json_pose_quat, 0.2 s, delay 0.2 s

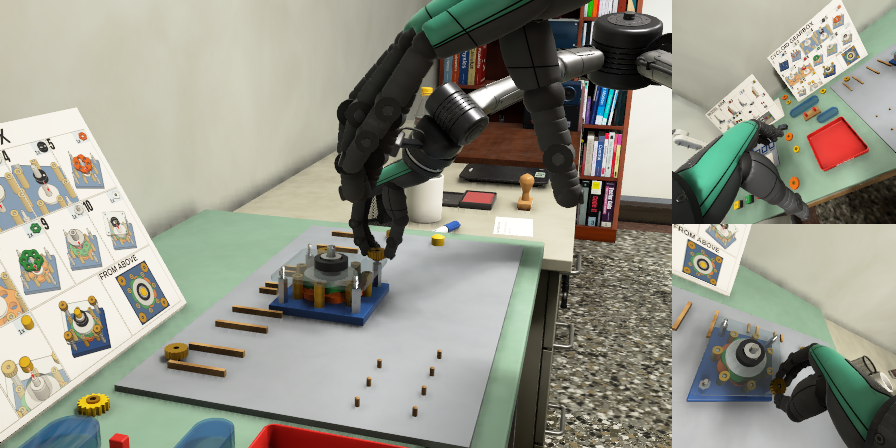R 559 -267 77, 0 1 -100, 86 -52 0, 16, tips 12 32 124, 24 64 125, 7 61 124, -9 40 58, -21 40 52. L 423 292 307, 0 0 -100, -100 0 0, 96, tips 15 12 123, 21 -106 124, 4 -106 125, -13 -107 122, -28 -104 102. Base. Camera 401 732 408, 21 -94 -28, -98 -22 1
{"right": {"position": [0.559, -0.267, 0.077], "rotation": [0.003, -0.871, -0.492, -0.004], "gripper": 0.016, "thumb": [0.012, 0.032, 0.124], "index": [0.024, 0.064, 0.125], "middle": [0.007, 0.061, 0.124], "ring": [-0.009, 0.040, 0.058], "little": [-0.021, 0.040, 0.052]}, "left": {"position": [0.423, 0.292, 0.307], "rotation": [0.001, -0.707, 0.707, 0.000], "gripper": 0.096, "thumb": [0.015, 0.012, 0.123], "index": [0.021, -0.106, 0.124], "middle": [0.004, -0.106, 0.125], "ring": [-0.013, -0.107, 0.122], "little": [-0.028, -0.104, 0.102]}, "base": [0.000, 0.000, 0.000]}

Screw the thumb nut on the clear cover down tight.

{"right": {"position": [0.560, -0.266, 0.078], "rotation": [0.002, -0.975, -0.224, -0.003], "gripper": 0.001, "thumb": [0.021, 0.063, 0.110], "index": [0.021, 0.049, 0.119], "middle": [0.006, 0.048, 0.119], "ring": [-0.010, 0.041, 0.057], "little": [-0.021, 0.041, 0.051]}}
